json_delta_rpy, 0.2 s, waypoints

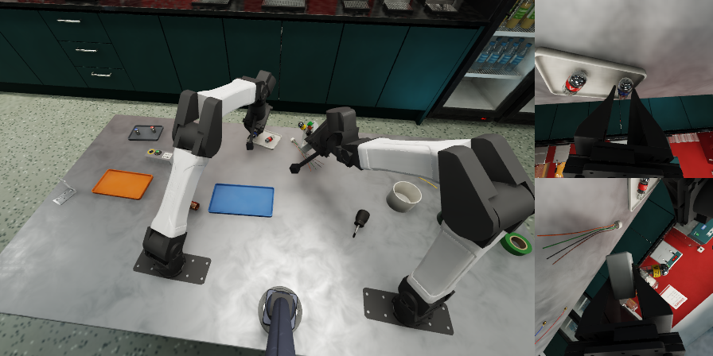R 488 -22 957, 83 27 -49, 14 74 66, 24. L 586 187 877, 47 10 -88, 10 98 17, 25. Camera -86 13 1488, 60 11 -79, 18 -98 0

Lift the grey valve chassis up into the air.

{"right": {"rotation": {"roll": -0.1, "pitch": 0.1, "yaw": 0.0}, "grip": 0.18}, "left": {"position": {"x": 1.0, "y": 1.4, "z": 2.1}, "rotation": {"roll": -0.5, "pitch": -0.2, "yaw": 0.0}}}
